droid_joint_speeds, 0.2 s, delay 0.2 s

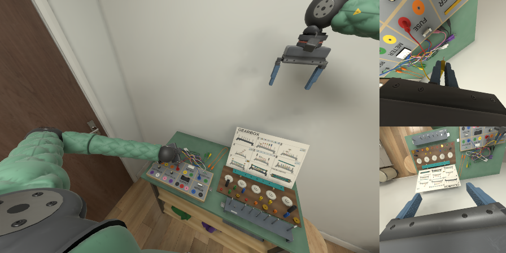R joints 114 42 -93 104 -70 98 -116, 725 -149 648, 0 0 -100, 0 100 0, 110. L joints 52 67 -87 129 11 -65 30, 637 303 153, 70 2 -72, 57 59 57, 11. Torso joints 896. Camera 144 33 826, 72 28 -63, 36 -93 0

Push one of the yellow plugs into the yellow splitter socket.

[0.00, 0.00, 0.00, 0.00, 0.00, 0.00, 0.00, 0.00, -0.32, 0.29, 0.23, 0.01, 0.11, 0.35, 1.16, 1.00, 0.001]
